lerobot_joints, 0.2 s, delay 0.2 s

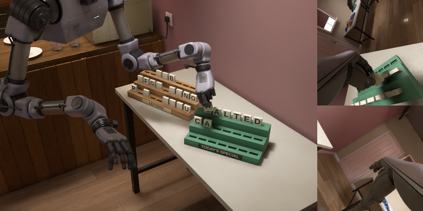R joints -22 16 126 144 50 -150, 422 -326 214, 38 -48 -79, 86 -13 50, 96, tips 15 -12 123, 26 105 124, 5 106 125, -16 106 122, -40 102 103. L joints 11 -1 103 24 -91 -79, 506 207 188, 28 19 -94, -21 97 13, 8, tips 15 -36 124, 21 -59 125, 5 -59 125, -12 -42 56, -28 -40 51. Torso joints 645. Base. Camera 975 -1012 965, -43 74 -52, 87 48 -4
{"right_j1.pos": -22.1, "right_j2.pos": 15.6, "right_j3.pos": 125.9, "right_j4.pos": 144.3, "right_j5.pos": 49.8, "right_j6.pos": -149.8, "right_grip.pos": 100, "right_thumb_x.pos": 15.0, "right_thumb_y.pos": -12.1, "right_thumb_z.pos": 123.1, "right_index_x.pos": 25.9, "right_index_y.pos": 105.4, "right_index_z.pos": 124.4, "right_middle_x.pos": 5.0, "right_middle_y.pos": 106.3, "right_middle_z.pos": 125.3, "right_ring_x.pos": -16.1, "right_ring_y.pos": 106.2, "right_ring_z.pos": 121.7, "right_little_x.pos": -39.7, "right_little_y.pos": 102.0, "right_little_z.pos": 103.2, "left_j1.pos": 11.4, "left_j2.pos": -1.2, "left_j3.pos": 102.6, "left_j4.pos": 24.2, "left_j5.pos": -91.0, "left_j6.pos": -79.4, "left_grip.pos": 8, "left_thumb_x.pos": 14.6, "left_thumb_y.pos": -36.2, "left_thumb_z.pos": 124.5, "left_index_x.pos": 21.5, "left_index_y.pos": -58.8, "left_index_z.pos": 125.5, "left_middle_x.pos": 5.0, "left_middle_y.pos": -59.0, "left_middle_z.pos": 125.2, "left_ring_x.pos": -11.7, "left_ring_y.pos": -41.9, "left_ring_z.pos": 56.3, "left_little_x.pos": -27.6, "left_little_y.pos": -39.6, "left_little_z.pos": 51.1, "t1.pos": 645.5, "forward.pos": 0.0, "left.pos": 0.0, "turn_left.pos": 0.0}

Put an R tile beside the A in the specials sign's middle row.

{"right_j1.pos": -22.1, "right_j2.pos": 15.7, "right_j3.pos": 125.9, "right_j4.pos": 144.5, "right_j5.pos": 49.8, "right_j6.pos": -149.8, "right_grip.pos": 100, "right_thumb_x.pos": 15.0, "right_thumb_y.pos": -12.0, "right_thumb_z.pos": 123.1, "right_index_x.pos": 25.9, "right_index_y.pos": 105.4, "right_index_z.pos": 124.4, "right_middle_x.pos": 5.0, "right_middle_y.pos": 106.3, "right_middle_z.pos": 125.3, "right_ring_x.pos": -16.1, "right_ring_y.pos": 106.2, "right_ring_z.pos": 121.8, "right_little_x.pos": -39.7, "right_little_y.pos": 102.0, "right_little_z.pos": 103.2, "left_j1.pos": 21.1, "left_j2.pos": -3.5, "left_j3.pos": 81.5, "left_j4.pos": 22.5, "left_j5.pos": -87.9, "left_j6.pos": -97.5, "left_grip.pos": 0, "left_thumb_x.pos": 16.3, "left_thumb_y.pos": -46.8, "left_thumb_z.pos": 121.3, "left_index_x.pos": 21.4, "left_index_y.pos": -53.4, "left_index_z.pos": 123.9, "left_middle_x.pos": 5.0, "left_middle_y.pos": -54.9, "left_middle_z.pos": 123.7, "left_ring_x.pos": -11.5, "left_ring_y.pos": -42.0, "left_ring_z.pos": 56.2, "left_little_x.pos": -27.4, "left_little_y.pos": -39.6, "left_little_z.pos": 51.0, "t1.pos": 645.5, "forward.pos": 0.2, "left.pos": 0.1, "turn_left.pos": 0.0}
